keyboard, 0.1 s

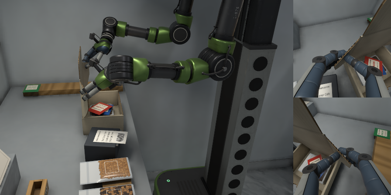R -267 456 1238, -61 64 -46, -59 0 80, 2, tips 0 -13 143, 12 -1 145, -12 13 144. L -214 456 937, -73 65 21, 28 0 96, 2, tips 0 14 143, 12 1 144, -12 -13 145. Base. Camera 1463, 1 45 89, 100 -3 0

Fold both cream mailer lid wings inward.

R> d4 s2 e1 x2 L> d3 w2 q1 x2
